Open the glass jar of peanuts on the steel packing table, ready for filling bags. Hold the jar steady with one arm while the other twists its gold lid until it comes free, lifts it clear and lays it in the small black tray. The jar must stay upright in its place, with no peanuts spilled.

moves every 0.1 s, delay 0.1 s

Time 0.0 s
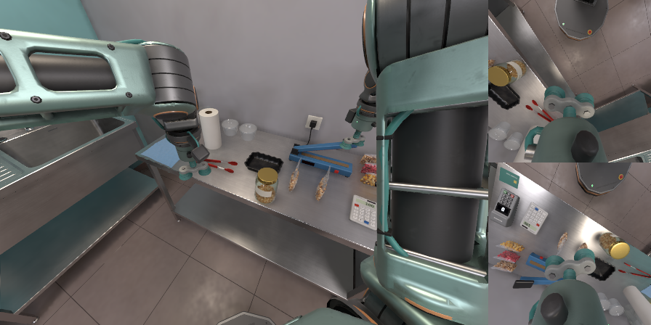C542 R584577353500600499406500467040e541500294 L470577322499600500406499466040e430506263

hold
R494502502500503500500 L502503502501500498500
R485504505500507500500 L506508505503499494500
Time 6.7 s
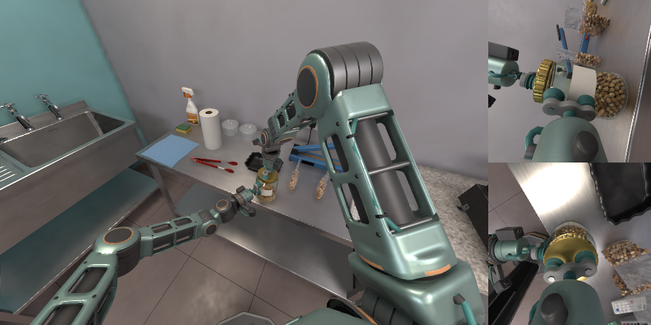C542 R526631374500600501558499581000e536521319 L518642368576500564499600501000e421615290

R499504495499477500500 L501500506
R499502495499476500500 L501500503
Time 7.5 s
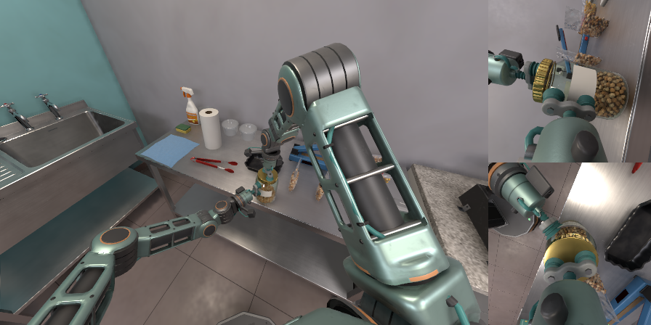C542 R526630372500600499466501594000e528522315 L518642366577501564499600500000e420614289

R499502500501447500500e481508497
R499502500501447501500
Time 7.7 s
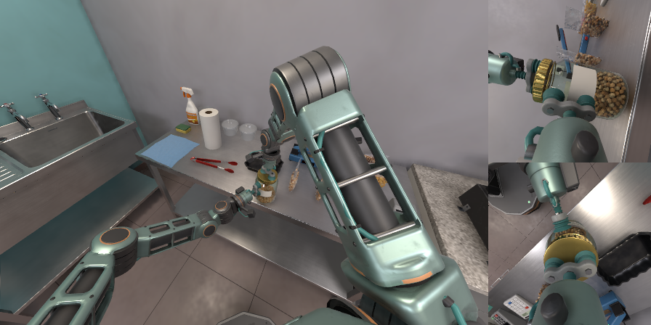C542 R526630372501600499433501575000e525523315 L518642366577501564500600500000e419614289

R499503500501447501500
R499503500501447501500
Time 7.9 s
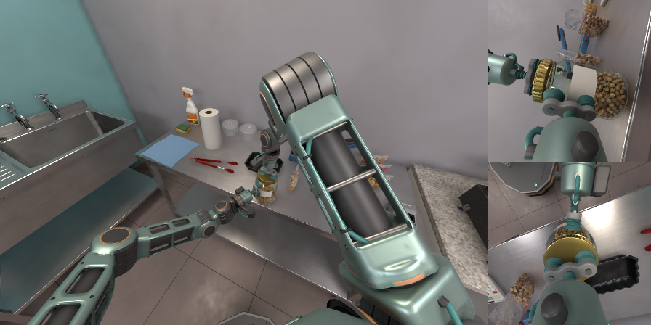C542 R527630372501600499406502535000e520526314 L518642366577501564499600500000e420614289

R498503500501448502500e494504499
R498503500500448502500e502500501
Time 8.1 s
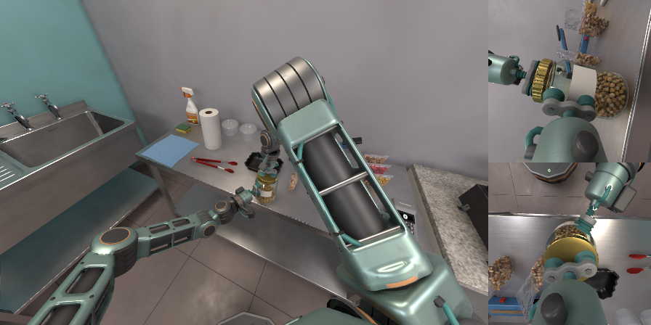C542 R527630372502600500400502507000e518526314 L518642366577501564499600500000e420614289

R498503500500447502500e502500501
R499503500500447502500e501500501
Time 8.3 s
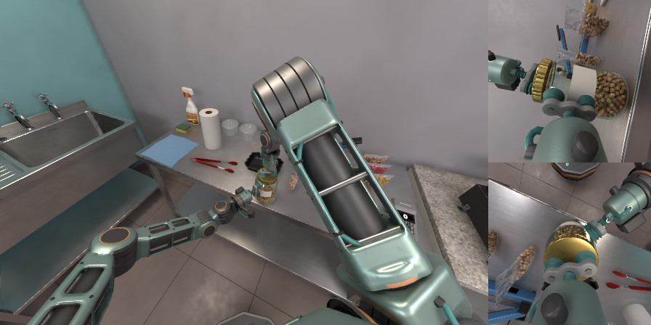C542 R526630372502600500408502461000e518526314 L517642366577501564499600500000e419614289

R498503499500447501500e502500501
R498503499499447501500
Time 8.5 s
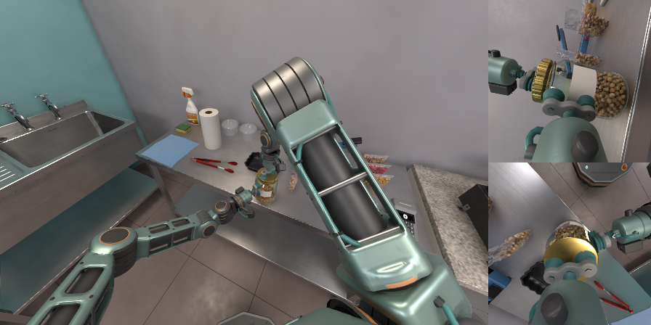C542 R527630372501600501423502436000e518527313 L517642366577501564499600500000e419614289

R499503499499447501500e502501502
R499504499499447501500e503500502 L503500501
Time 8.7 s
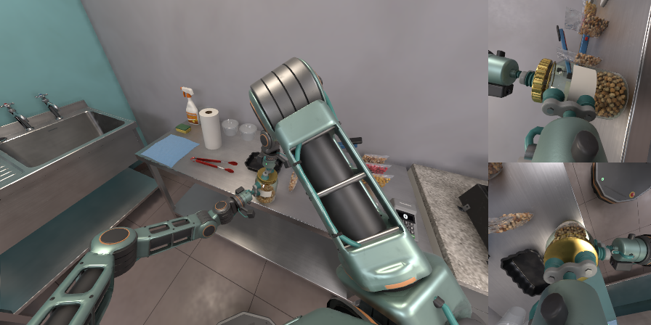C542 R527630372501600501461502408000e518526313 L518642366577500564499600500000e420614289

R499504498499447501500e503500502
R499504498499447501500e502501502
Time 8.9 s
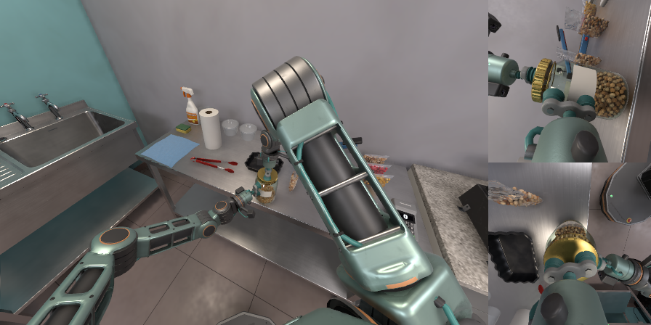C542 R526630373501600501490501401000e518526313 L518642366577501564499600500000e419614289

R499504499499447500500e500503502
R499504499499448500500e501502502
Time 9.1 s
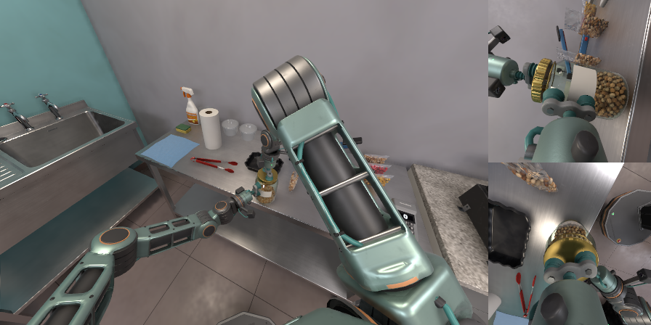C542 R526630372500600502528501404000e518526313 L518642366577501564499600500000e419614289

R500504499499448500500e500502502
R500504498499449500500e500502502
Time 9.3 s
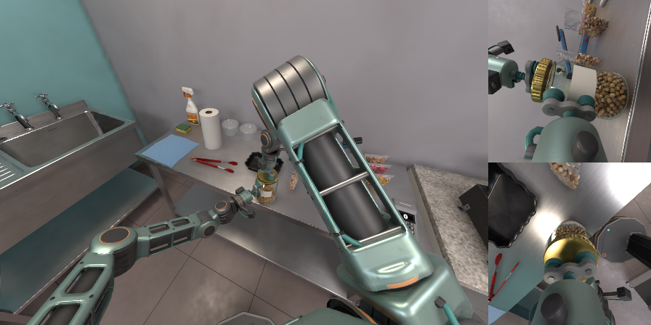C542 R526630372500600501569501427000e519526313 L518642366577501564499600500000e420614289

R500504498499457500500e499502501
R500503499499467500500e502500501
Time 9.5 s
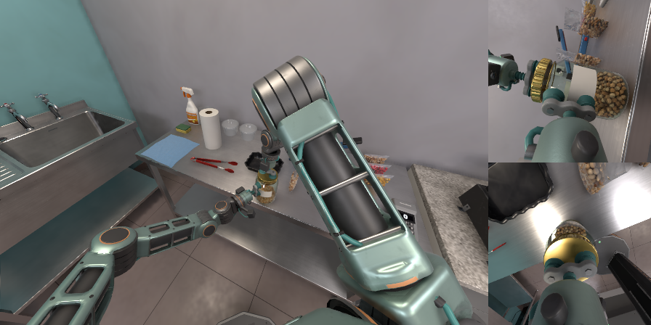C542 R526630372500600501585501448000e519526314 L518642366577501564499600500000e420614289

R500500499499481499500
R501496499
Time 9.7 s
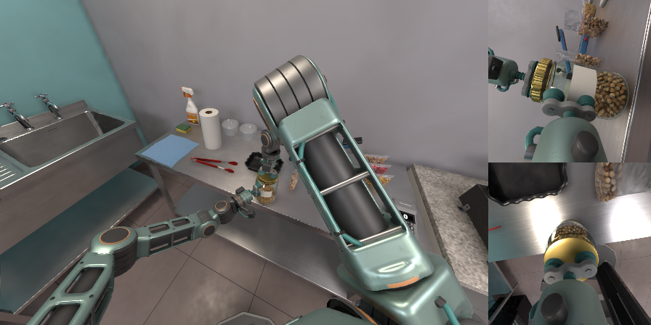C542 R526630372500600501594501466000e519526314 L518642366577501564499600500000e420614289

R500492499
R500491499
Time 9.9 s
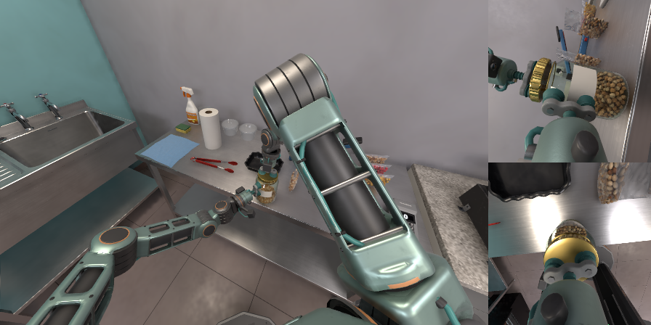C542 R526629372499600501595501468000e519525313 L518642365577501563499600500000e419614289

hold
R501498500
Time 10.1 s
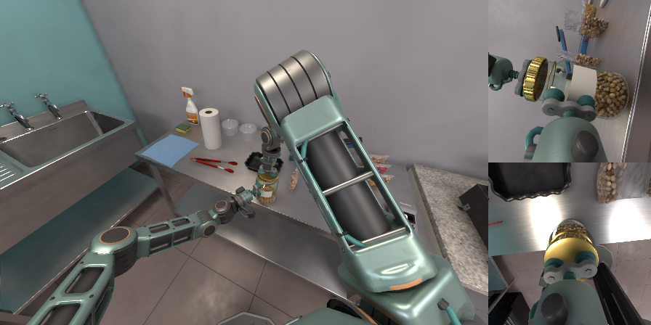C542 R526627372499600501595501469000e519524312 L518642366577501564499600499000e420614289

hold
hold
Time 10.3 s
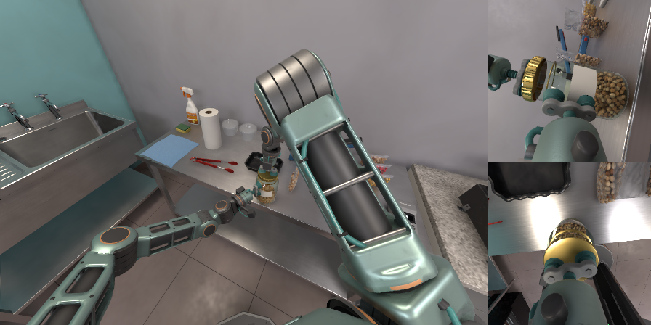C542 R526627372499600500595501469000e519524312 L518642366577501564499600499000e420614289

R501491502
R501481506
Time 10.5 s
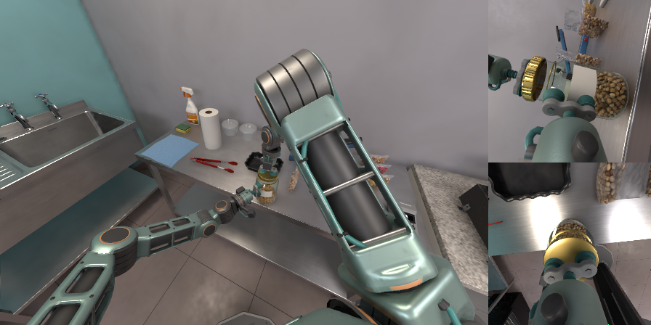C542 R526626372499600500595501468000e519524312 L518642366577501564499600499000e420614289

R502477520500500499500
R504479535501500499500
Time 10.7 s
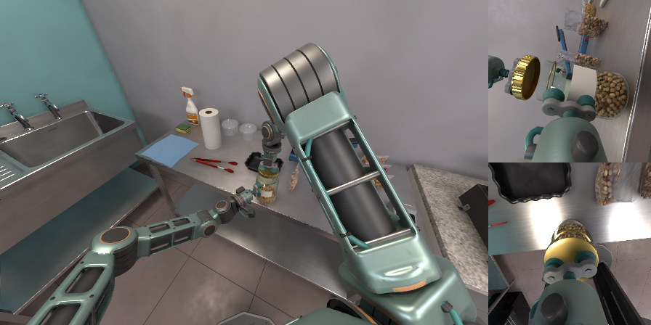C542 R526621374499600501595501468000e520522311 L518642366577501564499600499000e420614289

R505489546502499499500
R506498552502499500500
